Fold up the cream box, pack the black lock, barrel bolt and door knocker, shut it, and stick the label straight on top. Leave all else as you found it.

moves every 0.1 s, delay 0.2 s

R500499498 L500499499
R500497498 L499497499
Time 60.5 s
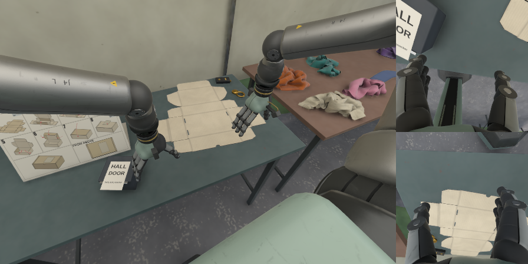C548 R557628371501600499413500452126t500425645i523574647m500574647r477574647e601520321 L467635327500600499588500548126t500576645i523426647m500426647r477426647e426520278 E471548

R499492499e498494502 L499493498e501495501
R499486499e497487502 L500487498e501489501
R500481498e498482502 L500481498e501484501
R500477497e498479501 L499477498e501480500
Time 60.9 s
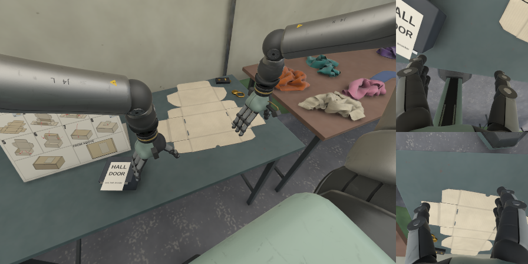C548 R557627371501600499413500452126t500425645i523574647m500574647r477574647e601520321 L467635327500600499588500548126t500576645i523426647m500426647r477426647e426519278 E471548

R499473498e498478500 L499474499e501478500
R500476499e498479501 L500477499e502480500
R500478499e498480502 L500479499e502481501
R500479499e498480502 L500480498e501482501
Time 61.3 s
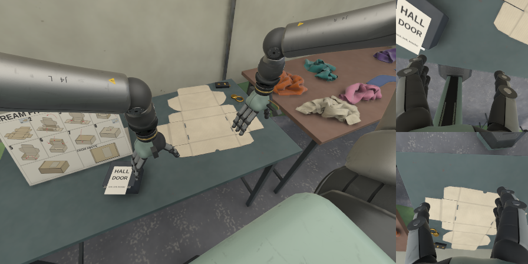C548 R557626371501600499413500452126t500425645i523574647m500574647r477574647e601521321 L467633327500600499588500548126t500576645i523426647m500426647r477426647e426520277 E471548

R500480499e498480502 L500480498e501482501
R500480498e498480502 L499480498e501482501
R499479498e498480502 L499479498e501482501
R499478498e498480502 L500479499e501481501
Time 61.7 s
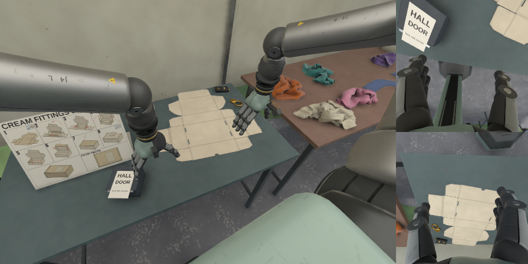C548 R557626371501600499413500452126t500425645i523574647m500574647r477574647e601521321 L467634327500600499588500548126t500576645i523426647m500426647r477426647e426520277 E471548

R500479498e498480502 L500479499e502481502
R500478498e498479502 L500479498e502481501
R500479498e497480502 L500479498e501481501
R500479499e497480502 L499479498e501481501
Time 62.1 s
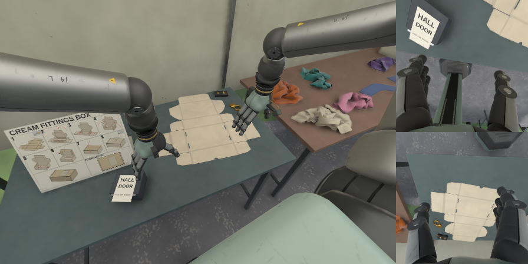C548 R557626371501600499413500452126t500425645i523574647m500574647r477574647e601520321 L467634327500600499588500548126t500576645i523426647m500426647r477426647e426519277 E471548

R500479499e497480502 L499480499e501482501
R499481498e497481502 L499482499e502483502
R499485498e497483504 L500485498e502485503
R500491498e497489504 L500491498e502491503
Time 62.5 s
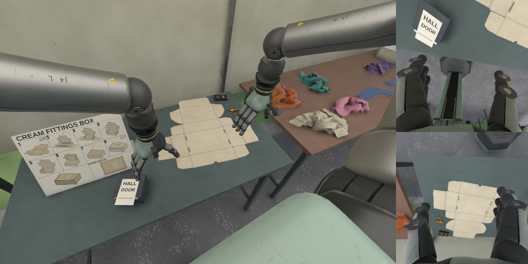C548 R557626371501600499413500452126t500425645i523574647m500574647r477574647e601521321 L467634327500600499588500548126t500576645i523426647m500426647r477426647e426520277 E471548

hold
hold
R499498499
hold
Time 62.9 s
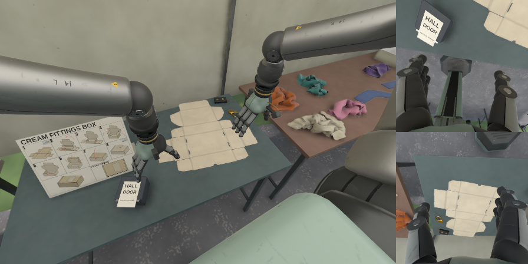C548 R557628371501600499412500452126t500425645i523574647m500574647r477574647e601521321 L467636327500600499588500548126t500576645i523426647m500426647r477426647e426520278 E471548

hold
B501498500
B502493499
B505484497
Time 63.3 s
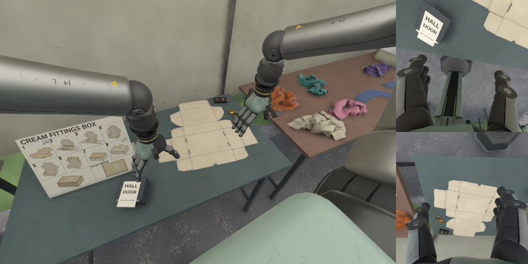C548 R557628371501600499413500452126t500425645i523574647m500574647r477574647e601520321 L467636327500600499588500548126t500576645i523426647m500426647r477426647e426520278 E471548

B507475495
B510466493
B512460491
B514453490
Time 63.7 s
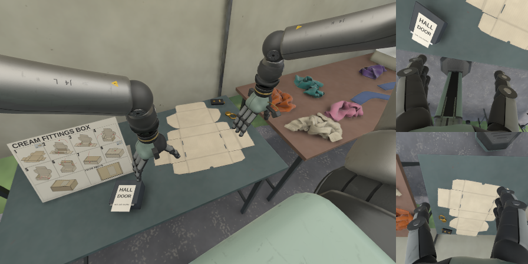C548 R558628372501600500413501452126t500425645i523574647m500574647r477574647e601521322 L467636328501600499588500548126t500576645i523426647m500426647r477426647e427520278 E472548

R501499499 B515449490
B516446489
B517444489
B517444489
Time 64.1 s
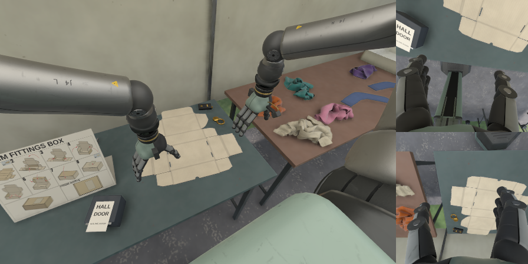C548 R558628371501600499413500452126t500425645i523574647m500574647r477574647e601520321 L467636327500600499588500548126t500576645i523426647m500426647r477426647e427520278 E471548

B516445489
B515448489
B514451490
B513457491
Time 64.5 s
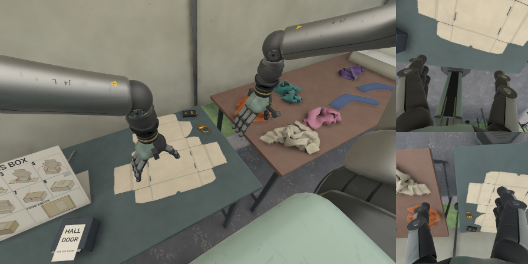C548 R557628371501600499413500452126t500425645i523574647m500574647r477574647e601520321 L467636327500600499588500548126t500576645i523426647m500426647r477426647e426520277 E471548

B511463492
B509470494
B506478496
B504488498
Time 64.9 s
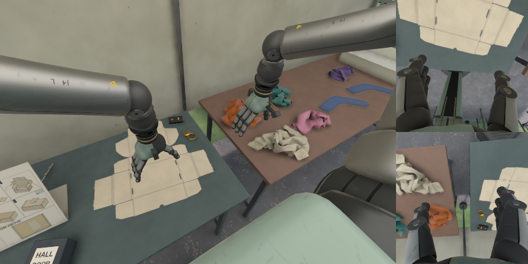C548 R557628370500600499413500452126t500425645i523574647m500574647r477574647e598520319 L466636326500600499588500548126t500576645i523426647m500426647r477426647e424519275 E471548

hold
hold
hold
hold
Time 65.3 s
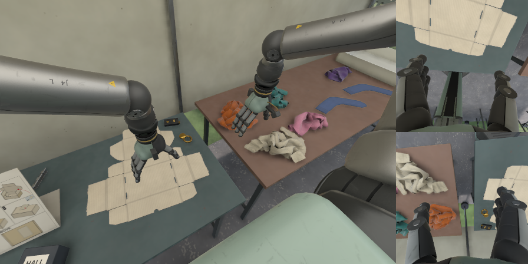C548 R556628370501600499413500452126t500425645i523574647m500574647r477574647e600520320 L466635326500600499588500548126t500576645i523426647m500426647r477426647e425519277 E471548

hold
hold
hold
hold
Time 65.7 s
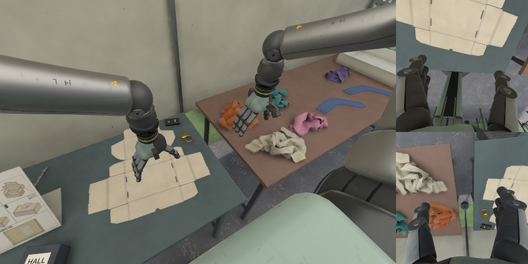C548 R558628371501600499413500452126t500425645i523574647m500574647r477574647e601520321 L467636327500600499588500548126t500576645i523426647m500426647r477426647e427520278 E471548

hold
R499498497 E504502
R500499498 E524510
L501500499 E554523
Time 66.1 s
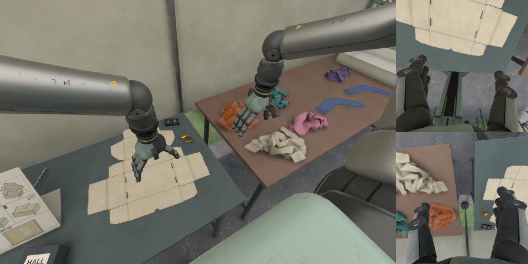C548 R557628371501600499412500452126t500425645i523574647m500574647r477574647e601520321 L467636327500600499588500548126t500576645i523426647m500426647r477426647e426520278 E472548

E583535
E596541
E587537
E559525
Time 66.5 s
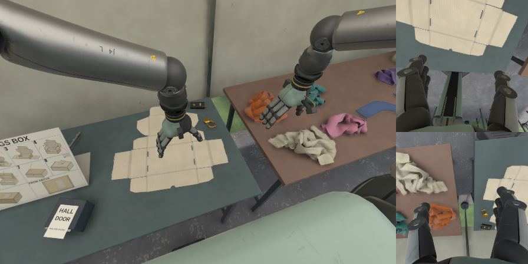C554 R590626355500600499404500474126t500425645i523574647m500574647r477574647e620518296 L492633334500600499597500525126t500576645i523426647m500426647r477426647e441517296 E485554

hold
hold
hold
hold
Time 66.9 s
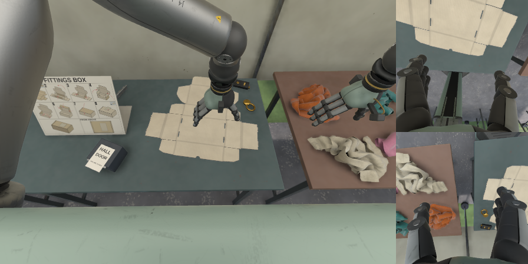C560 R619624330500600499400500499126t500425645i523574647m500574647r477574647e634516266 L519631335500600499600500500126t500576645i523426647m500426647r477426647e460515311 E500560

hold
hold
R513502492502508502500 L493506506498489500500
R528507485504517505500 L487514514497478501500
R532513482505520507500 L485519517496474501500
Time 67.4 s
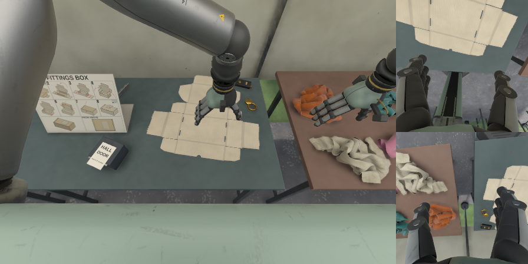C560 R620624329500600499400500500126t500425645i523574647m500574647r477574647e634516265 L520631334500600499600500500126t500576645i523426647m500426647r477426647e460515311 E500560

R530518481504521508500 L486519518496472500500
R523524483504521509500 L484520520496470499500
R508537486503522512500e511545475 L479524524495465499500
R492547490502521515500e504540484 L477527526494461498500
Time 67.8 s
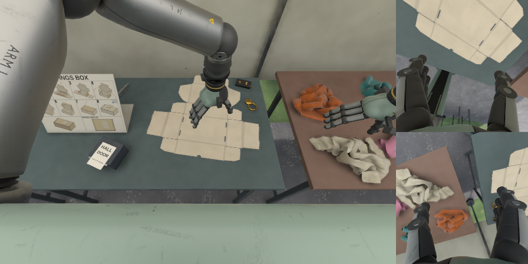C560 R634631322489599508406487531126t500425645i523574647m500574647r477574647e645536245 L513640343501600492591503541126t500576645i523426647m500426647r477426647e455528317 E500560

R478547497500516514500 L476528527495461497500
R467544504500510513500 L477527526496461496500
R461538508499506512500 L478527526496460495500
R455533513499503510500 L477529527496458495500
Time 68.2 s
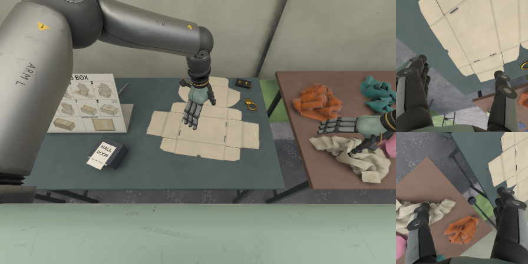C560 R630648321474595514421470553126t500425645i523574647m500574647r477574647e647552241 L506650353508599487560506580126t500576645i523426647m500426647r477426647e448539320 E500560

R449527518499500509500 L476529527497458494500
R447523521499499508500e481539527 L476529527499457493500
R445518523500497506500e480531532 L475530527500457493500
R445513524500495504500e480524535 L476529526501458494500
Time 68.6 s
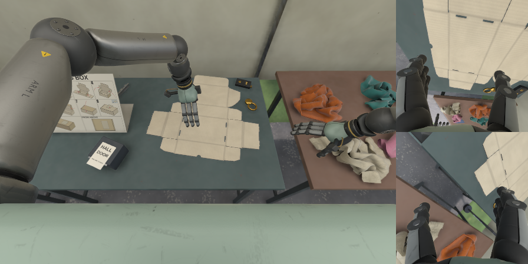C560 R611663326459590514430459558126t500425645i523574647m500574647r477574647e641579245 L497662366523597491502509600126t500576645i523426647m500426647r477426647e437555320 E500560

R445510524500494503500e478521538 L478528526502459494500
R446506526500494502500 L479528525503459493500
R445501528500492500500e470515544 L479529525504458494500
R444497531502490498500e469506548 L479528525504459495500
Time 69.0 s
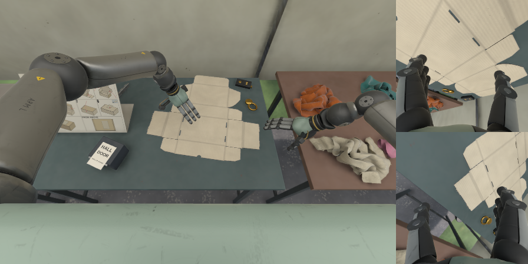C560 R585671339451587510429454553126t500425645i523574647m500574647r477574647e630592263 L487677380533594512437512576126t500576645i523426647m500426647r477426647e425574315 E500560

R448492533503490494500e470495550 L482523522504465496500
R451488535504489492500e467489552 L487518516504472497500
R457488539506488489500e462484553 L493510508504484498500
R466494540507488486500 L498502502
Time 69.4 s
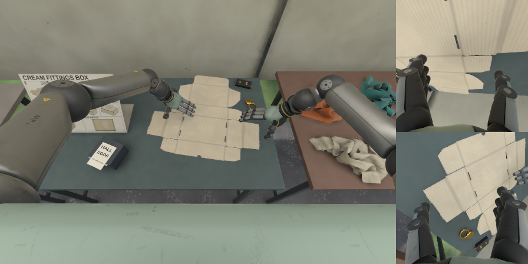C560 R565670351453588506421456542126t500425645i523574647m500574647r477574647e621593278 L479688390527591532408515535126t500576645i523426647m500426647r477426647e425583311 E500560

R476507536508491486500
R486523530508494487500 L500499498500500500500
R494535527508495488500
R496542527508496488500 L501498498
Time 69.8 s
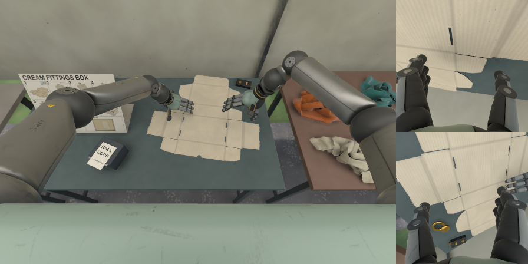C561 R550669368469595508408468524126t500425645i523574647m500574647r477574647e604588298 L477691392524589539404516522126t500576645i523426647m500426647r477426647e426586309 E500560

R498539523507497490500
R499531517506497492500
R500518509504498495500
hold
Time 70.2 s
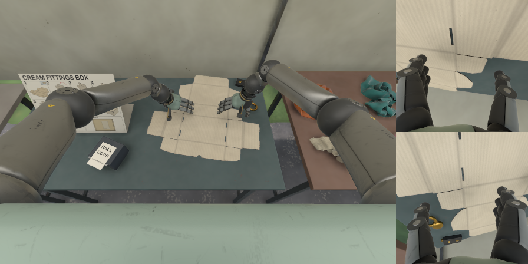C561 R548686381485598516403482515126t500425645i523574647m500574647r477574647e588590305 L477691392523589538404516522126t500576645i523426647m500426647r477426647e425586309 E500560

hold
hold
hold
hold
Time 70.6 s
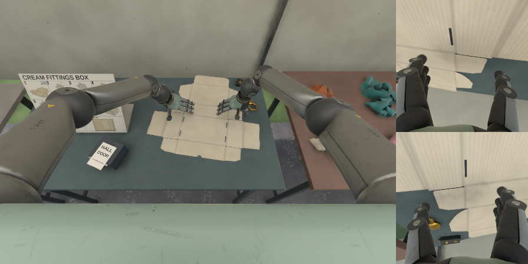C561 R548690383489598519402486512126t500425645i523574647m500574647r477574647e583591306 L478691392524589538404516522126t500576645i523426647m500426647r477426647e425586309 E500560

R499499498
R499498497 L500498498
R499498497
L500498498
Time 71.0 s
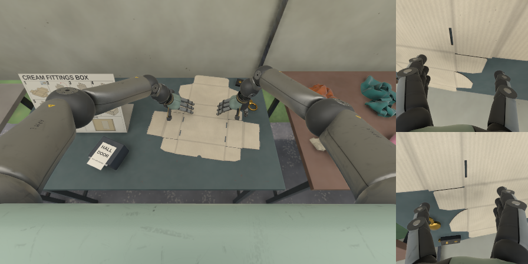C561 R548690383489598519402486512126t500425645i523574647m500574647r477574647e583591306 L478691392524589538404516522126t500576645i523426647m500426647r477426647e426586309 E500560

hold
hold
R502508498 L503507500
R504516498 L506515501500501500500
R503516497 L506516500
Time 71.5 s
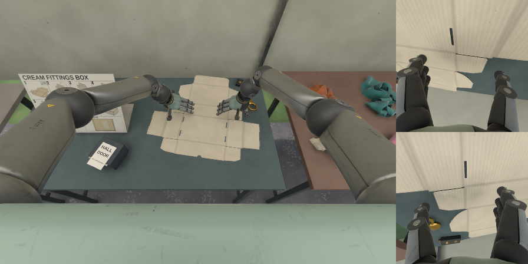C561 R548690383489598519402486512126t500425645i523574647m500574647r477574647e584591306 L478691392524589538404516522126t500576645i523426647m500426647r477426647e425586309 E500560

R502511497 L502510500
R500505497 L500505498
hold
hold
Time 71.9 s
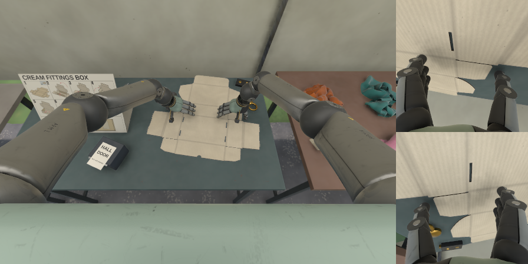C561 R549697383489598519402486512126t500425645i523574647m500574647r477574647e580593305 L479697393524589538404516523126t500576645i523426647m500426647r477426647e432590309 E500560

R500498498500501500500
hold
R500499498
L500498498
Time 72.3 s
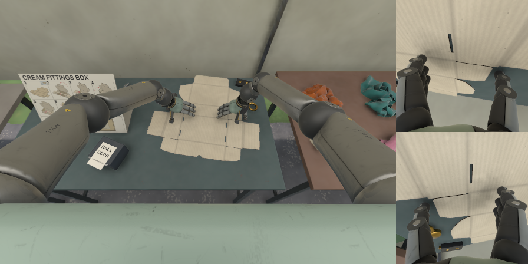C560 R549697383489598519402486513126t500425645i523574647m500574647r477574647e580594305 L480697393524589538404516523126t500576645i523426647m500426647r477426647e433590309 E500560

R498500496 L501499496
R496500495 L502500495
R496501494 L502500493
R496501492 L502501491
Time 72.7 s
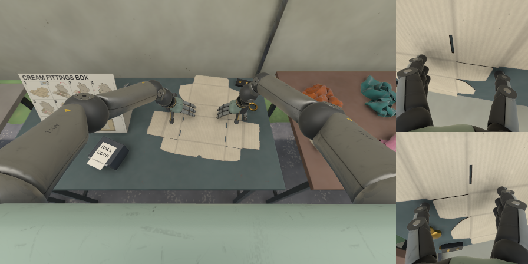C561 R549698382489598519402486513126t500425645i523574647m500574647r477574647e580594305 L480697393524589538404516523126t500576645i523426647m500426647r477426647e433590309 E500560

R496501483499499501500 L501501482498499500500
R496502474498498501500 L499503471495498501500
R497503469498498501500 L498505466494497501500t500498501
R497504467497498501500t500502501 L498507465493497501500
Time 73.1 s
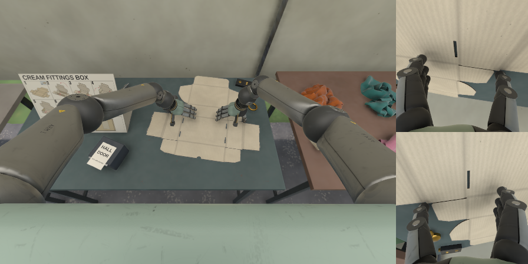C561 R547698378489598518402486512126t500423644i523574647m500574647r477574647e583595303 L481698387522590537404515522126t500577644i523426647m500426647r477426647e429590308 E500560

R497505467497498501500 L498508464492497500500
R497505468497499501500t500503501 L498509463492497500500t500495502
R497505467497499501500 L497510462492497499500
R497505467496499502500t500505502 L496510461492497499500t500493503
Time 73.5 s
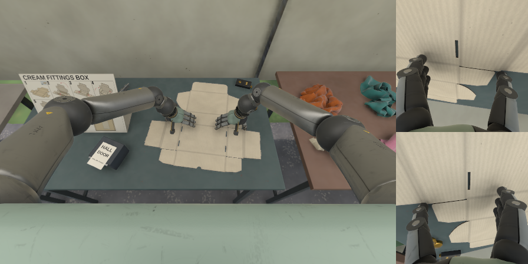C560 R546699364489598515401488509126t500422644i523574647m500574647r477574647e593599298 L480699373517594530402512517126t500580643i523426647m500426647r477426647e421591307 E500560

R497505466496499502500 L496510460492496498500t500491504
R497505467497499503500t500506503 L496510461492496497500t500489504
R497505466497499503500t500507503 L496510460491496497500t500488505
R496505466496499503500 L496510459491496497500t500487505
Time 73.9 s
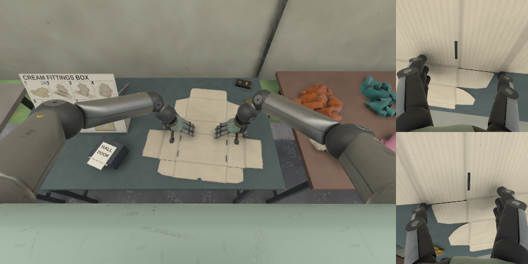C560 R545699353490599511401489507126t500421643i523574647m500574647r477574647e597600294 L479700360514596524401511513126t500581642i523426647m500426647r477426647e417591305 E500560

R496505465496499502500t500508504 L496509458491496496500t500486506
R497504465496499502500 L496509459491496496500t500485506
R497504466496499503500t500509504 L496509459491495496500t500485506
R497504466497499503500 L496508459491495496500t500484506
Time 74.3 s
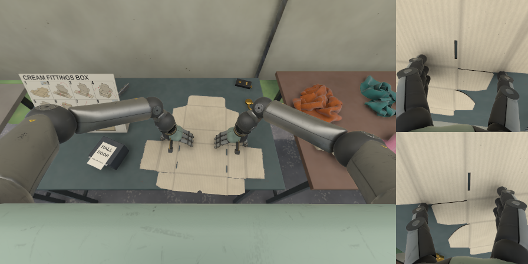C560 R543699340490599507401490504126t500422644i523574647m500574647r477574647e602602289 L477700346510598515401509510126t500580643i523426647m500426647r477426647e412592302 E500560

R496504465497499503500 L496507458491496495500t500484506
R496504466496499503500t500508503 L496506459492496495500t500484506
R496503470496499503500 L497506464493496496500t500484506
R497503476t500508503 L498506472494496496500t500485506
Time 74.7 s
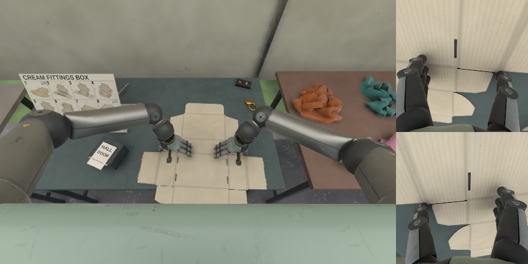C560 R542699327490599504401490501126t500423645i523574647m500574647r477574647e606603285 L475700331509599506400508505126t500577644i523426647m500426647r477426647e408594300 E500560

R498503485t500508503 L499506482
L500506490
hold
R498503496t500508502 L501506493498498495500
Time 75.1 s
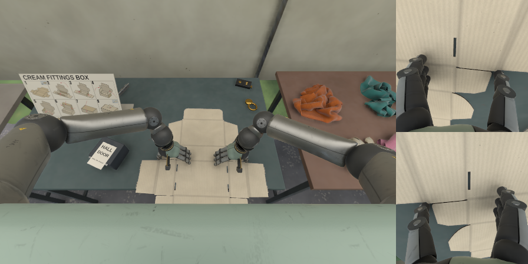C560 R542699320490599501401490500126t500424645i523574647m500574647r477574647e609604282 L474699323508600502400508503126t500574646i523426647m500426647r477426647e406595297 E500560

L501506492t500488504
L501506490
R498503495 L501506487
Rt500508503 L501506486t500489503
L500505487
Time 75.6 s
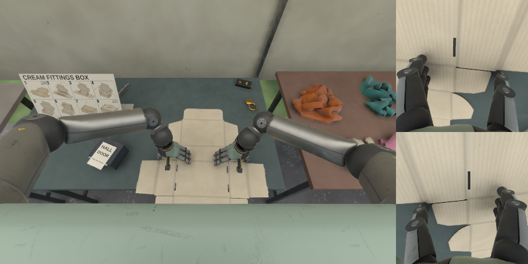C560 R542699320490599501401490500126t500424644i523574647m500574647r477574647e609604282 L474699322508600501400508503126t500574646i523426647m500426647r477426647e405595297 E500560

Lt500490503
Rt500508504 L501506493t500491503
L501506494
Lt500492503
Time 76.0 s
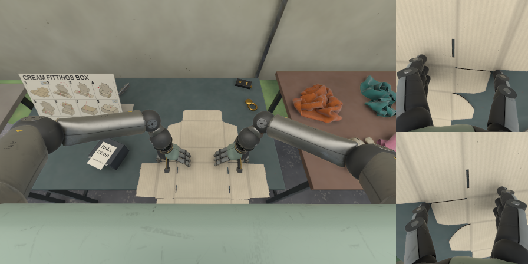C560 R542699320490599501401490500126t500424644i523574647m500574647r477574647e609604282 L474699320508600501400508502126t500573646i523426647m500426647r477426647e404595296 E500560

R499502497 L500505494
R500494498498501503500 L500500498498498494500t500493503
R501486498498502504500 L499495503497497492500
R499485487499502502500t500504501 L498492507498495490500t500494502
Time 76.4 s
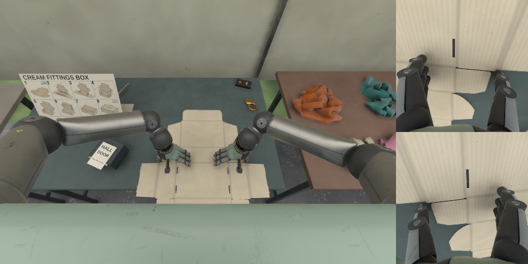C560 R542699320490599501401490500126t500426646i523574647m500574647r477574647e609604282 L474699320509600501400509502126t500574646i523426647m500426647r477426647e403595296 E500560

R495491471499501499500t500496498 L496490508499494488500t500498500i500502500m500502500r500502500
R490499457499500497500t500494497 L493490508499492486500t500503499i500501501m500501501r500501501
R487503450500500495500t500494498 L491490508499490484500t500499500i500504501m500504501r500504501
R486504447500500494500e492508498 L490491507500490484500t500490502i500508502m500508502r500508502
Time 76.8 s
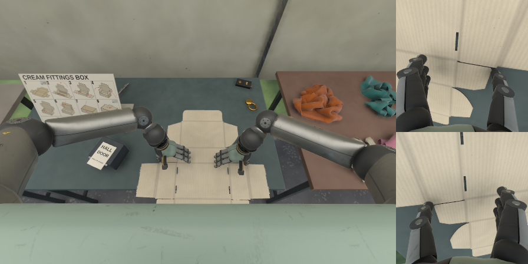C560 R541694311489599499401489502126t500429647i523574647m500574647r477574647e611604278 L473695323523597499403523495124t500569647i523427647m500427647r477427647e395593291 E500560

R486505450500500495500t500498499e490502508 L489492507500490484500t500501498i500502499m500502499r500502499
R490508464500500497500e490503507 L489493507500490484500t500502497i500502499m500502499r500502499
R496512479499500498500 L488494506500490484500t500503497i500501499m500501499r500501499
R499514490499500499500 L488494506500490484500t500500498i500503499m500503499r500503499
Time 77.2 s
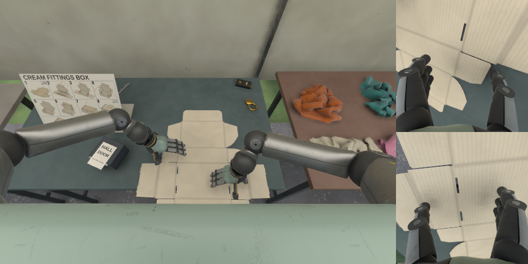C560 R536696292496600499400496502126t500425645i523574647m500574647r477574647e609606279 L470692326542590503411542482114t500565648i523433648m500433648r477433648e387592284 E500560

R500514497501500500500 L489495505500490484500t500497499i500504499m500504499r500504499
R500509498506500500500 L489497503500490484500t500496500i500504500m500504500r500504500
R502508497511500501500 L489498503500490484500i500505500m500505500r500505500
R503507497513500501500t500503502 L489499504500490484500t500497500i500505500m500505500r500505500
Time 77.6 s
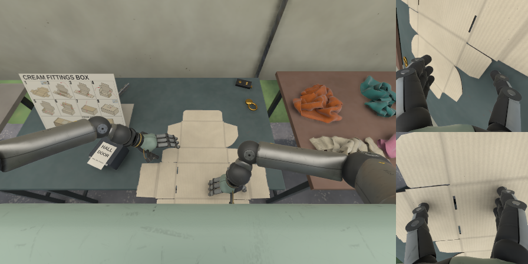C560 R535700287498600499400498502126t500422644i523574647m500574647r477574647e607609279 L466689329562578510428562469114t500567645i523435647m500435647r477435647e379592274 E500560

R503507497514500501500t500504502 L490500504500490485500t500496500i500505500m500505500r500505500e496505486
R502507498514500501500t500504502 L493505505500492488500i500505500m500505500r500505500
R502507498512500501500 L498510506501495491500t500496500i500505500m500505500r500505500
R503506499507500501500t500505503 L507510504t500496499i500505500m500505500r500505500
